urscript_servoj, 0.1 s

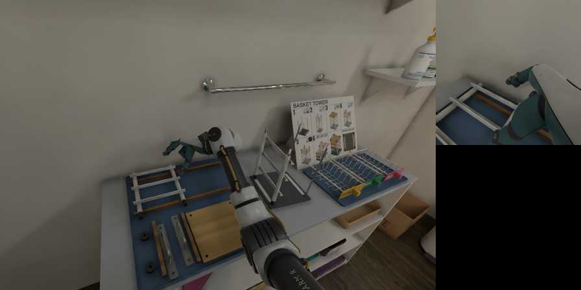R joints 53 23 73 61 -73 0, 696 -261 102, 12 62 -77, 97 11 23, 92, tips 15 -8 124, 23 97 127, 6 102 126, -10 40 66, -22 39 60. Torso joints 228. Base. Head -33 26. Camera 143 -54 563, 68 -49 -54, -54 -84 8
servoj([0.9257, 0.3981, 1.2756, 1.0605, -1.2729, -0.0055])
rq_move(10)
set_thumb([0.015, -0.008, 0.124])
set_index([0.023, 0.097, 0.127])
set_middle([0.006, 0.102, 0.126])
set_ring([-0.010, 0.040, 0.066])
set_little([-0.022, 0.039, 0.060])
set_torso([0.228])
set_base([0.000, 0.000, 0.0000])
set_head([-0.5744, 0.4526])

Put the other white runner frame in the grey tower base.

servoj([1.0278, 0.3300, 1.1681, 0.8005, -1.3531, 0.1615])
rq_move(9)
set_index([0.023, 0.102, 0.125])
set_little([-0.021, 0.039, 0.060])
